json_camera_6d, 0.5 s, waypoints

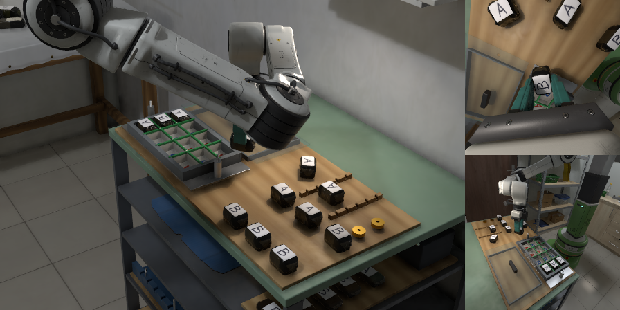R 25 -49 1530, -1 85 52, -32 49 -81, 36. Base. Camera 871, 1 -86 -52
{"arm": {"position": [0.025, -0.049, 1.530], "rotation": [0.946, 0.174, -0.273, -0.324, 0.489, -0.810], "gripper": 0.036}, "base": [0.000, 0.000, 0.000]}

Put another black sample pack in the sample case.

{"arm": {"position": [-0.015, -0.073, 1.556], "rotation": [0.963, -0.130, 0.234, 0.268, 0.502, -0.823], "gripper": 0.034}, "base": [0.000, 0.000, 0.000]}
